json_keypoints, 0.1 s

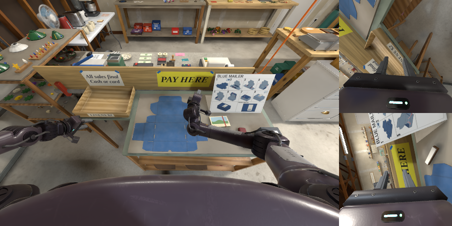R 644 -183 237, 90 -35 -25, -22 14 -97, 40. L 460 492 182, 62 -11 -78, -52 69 -51, 40. Base. Head 0 55. Camera 127 3 773, 57 0 -82, 0 -100 0
{"right": {"points": [535.7, -141.3, 267.8, 650.5, -187.2, 266.2, 637.6, -178.8, 208.6]}, "left": {"points": [386.0, 504.5, 275.8, 444.5, 512.3, 167.1, 475.7, 470.8, 197.6]}, "base": [0.0, 0.0, 0.000], "head": [0.000, 0.961]}

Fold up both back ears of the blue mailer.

{"right": {"points": [536.7, -143.3, 248.5, 656.5, -164.1, 270.8, 651.9, -168.7, 211.6]}, "left": {"points": [428.7, 467.3, 266.3, 464.1, 452.9, 148.6, 497.1, 412.6, 178.9]}}
